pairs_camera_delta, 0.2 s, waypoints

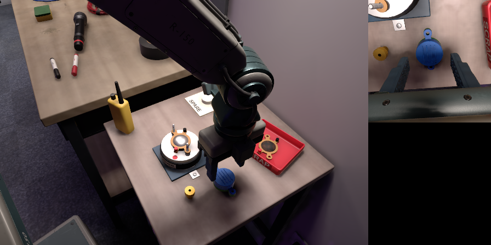R 85 90 534, 2 68 73, 87 -36 32, 59. Base. Camera 511, -2 -69 -73

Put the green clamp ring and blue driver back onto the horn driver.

position x=+0 y=+2 z=+2 rotation rx=+0.0 ry=+0.2 rz=-0.1 | base forward=+0 left=+0 turn_left=+0.0
